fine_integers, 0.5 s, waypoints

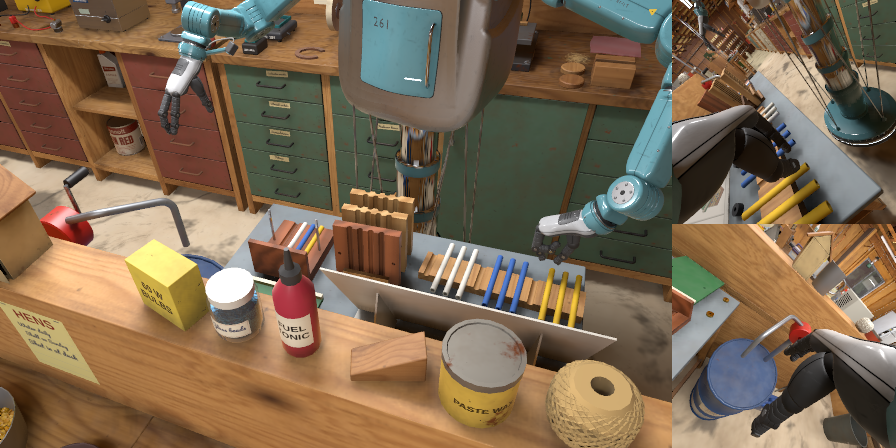R 441 -367 259, 0 0 -100, 100 0 0, 96, tips 15 -12 123, 21 106 124, 4 106 125. L 234 445 59, 0 -1 -100, -19 98 -1, 6, tips 16 -32 124, 16 -61 126, 6 -43 74. Base. Camera 1099 591 835, -59 -49 -64, -59 80 -6
44129,-36671,25884,22204,22219,-5,9600,1502,-1202,12307,2122,10562,12425,404,10632,12533,23383,44513,5949,2977,-31268,136,550,1578,-3180,12423,1564,-6129,12569,611,-4332,7393,0,0,0

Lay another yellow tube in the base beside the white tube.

44131,-36693,25879,22205,22216,-9,9600,1500,-1198,12309,2123,10560,12426,403,10630,12534,23499,45658,5849,2935,-31284,36,585,1563,-3186,12425,1554,-6118,12568,573,-4340,7325,-9,3,0
